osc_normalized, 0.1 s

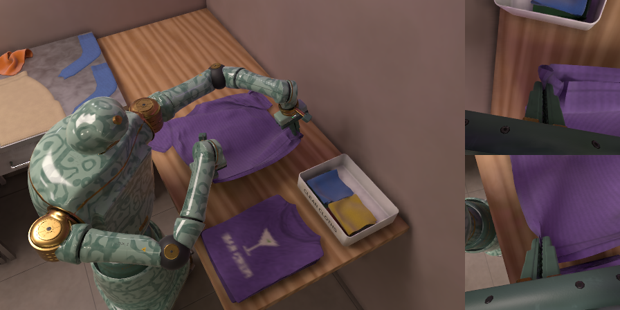R 344 183 971, -20 30 -93, 69 72 9, 3. L 568 479 970, 23 14 -96, -64 -72 -26, 4. Base. Camera 733 -491 1984, -26 59 -77, 93 37 -3

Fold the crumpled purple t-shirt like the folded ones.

[0.021, -0.031, 0.089, 0.030, -0.020, -0.011, 0.98, -0.023, -0.014, 0.086, 0.025, -0.027, 0.000, 0.99, 0.000, 0.000, 0.000]
